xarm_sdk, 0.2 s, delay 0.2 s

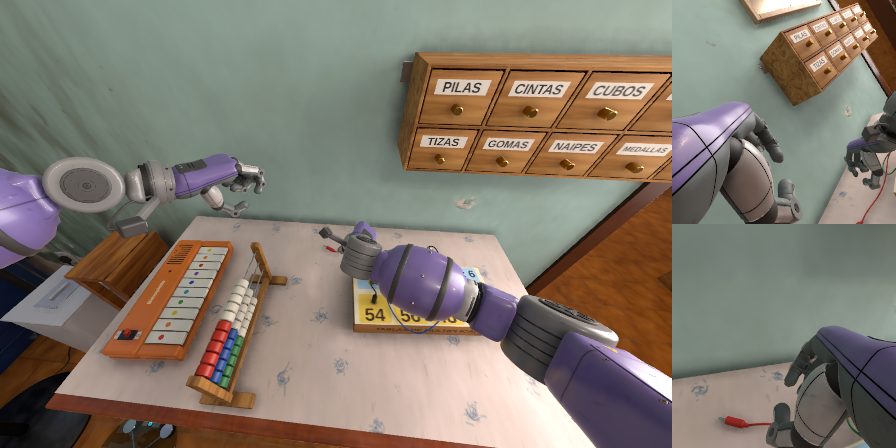R 586 16 105, 36 38 -85, 84 -53 12, 11, tips 17 28 107, 18 66 108, 6 43 74, -10 40 66. L 490 202 320, 37 -37 -85, -60 60 -53, 11, tips 17 -28 106, 18 -66 108, 6 -44 74, -10 -40 66. Base. Camera 153 8 595, 72 7 -69, 9 -100 0
right.set_servo_cartesian([586.5, 15.7, 105.3, 171.7, -30.8, 62.3])
right.set_gripper_position(99)
right.move_thumb(17.2, 28.3, 106.5)
right.move_index(17.8, 65.7, 107.7)
right.move_middle(6.3, 43.4, 74.1)
right.move_ring(-10.1, 39.9, 65.6)
left.set_servo_cartesian([490.4, 201.8, 320.1, -148.1, 0.0, -134.8])
left.set_gripper_position(101)
left.move_thumb(17.4, -28.3, 106.4)
left.move_index(17.7, -65.6, 107.6)
left.move_middle(6.4, -43.8, 74.5)
left.move_ring(-9.9, -40.0, 66.2)
base.move(0.0, 0.0, 0.0)

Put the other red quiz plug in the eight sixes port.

right.set_servo_cartesian([595.6, 35.5, 69.7, 174.8, -34.9, 51.8])
right.set_gripper_position(103)
right.move_thumb(17.6, 27.6, 106.4)
right.move_index(17.8, 65.6, 107.7)
right.move_middle(6.3, 43.7, 73.9)
right.move_ring(-10.1, 40.0, 65.7)
left.set_servo_cartesian([490.3, 201.6, 320.2, -148.0, -0.1, -134.9])
left.move_thumb(17.1, -28.0, 106.8)
left.move_index(17.7, -65.4, 107.5)
left.move_middle(6.4, -43.8, 74.6)
left.move_ring(-9.9, -40.0, 66.5)
base.move(0.0, 0.2, 0.0)
